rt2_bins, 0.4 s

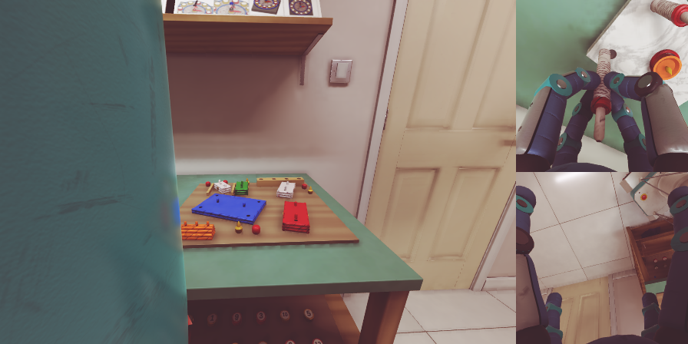R 274 -390 1247, 0 0 -100, 0 100 0, 126, tips 0 -73 123, 72 0 123, 0 72 123, -72 0 123. L 16 804 916, 1 0 -100, -58 -82 -1, 8, tips 0 11 123, 11 0 123, 0 -10 124, -11 0 123. Base. Head 60 16. Camera 124 80 1037, 49 83 -27, 86 -51 0

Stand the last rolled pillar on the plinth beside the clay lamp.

0 128 128 128 128 128 128 0 128 128 128 128 128 128 128 128 128 128 128 128 121 132 115 128 129 131 255 128 128 128 128 128 128 128 128 128 128 128 128 128 128 128 128 128
